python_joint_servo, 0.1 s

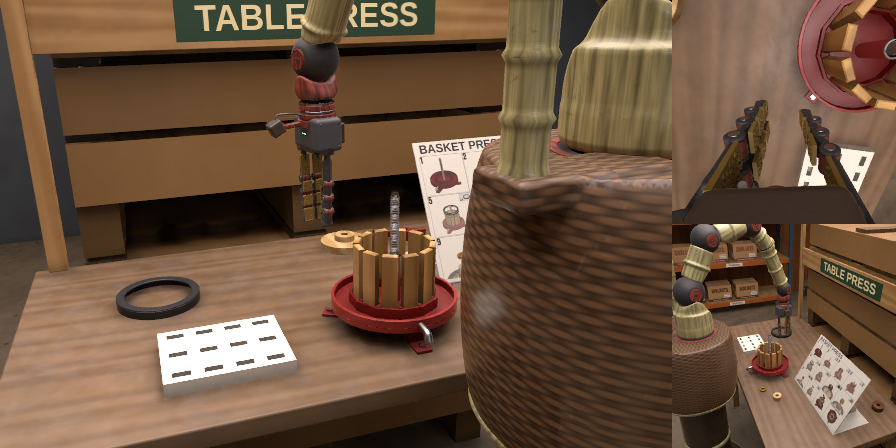R joints -21 28 42 84 -1 26 102, 553 195 178, 0 -1 -100, -99 -15 0, 36. Torso joints 420. Base. Camera -479 543 526, 89 -33 -32, -35 -94 -2
arm.servo_j([-0.360, 0.481, 0.727, 1.466, -0.012, 0.462, 1.786])
arm.gripper.move(0.036)
torso.move(0.420)
base.move(0.000, 0.000, 0.000)

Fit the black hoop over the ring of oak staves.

arm.servo_j([-0.433, 0.568, 0.697, 1.374, -0.005, 0.491, 1.496])
